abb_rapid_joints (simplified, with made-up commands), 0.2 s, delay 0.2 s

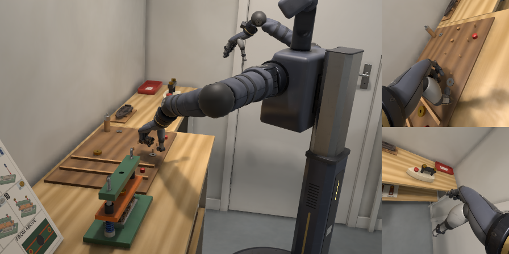R joints 90 65 -61 107 -106 89 -142, 539 -324 279, 0 0 -100, 100 1 0, 96, tips 15 -12 123, 21 106 124, 4 106 125, -13 107 122, -28 104 102. L joints 77 104 -99 131 54 -40 39, 379 402 34, -1 0 -100, -100 7 1, 21, tips 17 -22 107, 17 -73 108, 6 -44 74, -10 -40 66, -22 -39 60. Torso joints 672. Base. Camera -587 1397 621, 59 -74 -33, -77 -64 6
T_ROB_R: MoveAbsJ [89.7,65.3,-61.3,107.3,-105.5,88.6,-142.0], v10, fine, tool0;
T_ROB_R: g_MoveTo 96.0;
T_ROB_R: Set_thumb [14.9,-12.0,123.1];
T_ROB_R: Set_index [21.1,105.6,124.2];
T_ROB_R: Set_middle [3.9,106.3,125.3];
T_ROB_R: Set_ring [-12.5,106.7,121.6];
T_ROB_R: Set_little [-28.2,104.4,102.2];
T_ROB_L: MoveAbsJ [76.9,103.8,-99.3,131.2,54.2,-39.8,38.7], v10, fine, tool0;
T_ROB_L: g_MoveTo 21.3;
T_ROB_L: Set_thumb [17.1,-21.8,106.5];
T_ROB_L: Set_index [16.6,-72.7,108.1];
T_ROB_L: Set_middle [5.9,-43.5,73.9];
T_ROB_L: Set_ring [-9.9,-40.1,65.8];
T_ROB_L: Set_little [-21.5,-39.1,59.6];
Set_torso [671.8];
Set_base [0.0,0.0,0.0];

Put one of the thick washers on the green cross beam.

T_ROB_L: MoveAbsJ [76.6,103.5,-99.9,130.9,53.2,-39.1,39.2], v20, fine, tool0;
T_ROB_L: Set_thumb [17.0,-21.6,106.6];
T_ROB_L: Set_index [16.3,-72.6,108.2];
T_ROB_L: Set_middle [5.9,-43.4,74.1];
T_ROB_L: Set_ring [-9.9,-40.2,66.4];
T_ROB_L: Set_little [-21.1,-39.2,59.7];
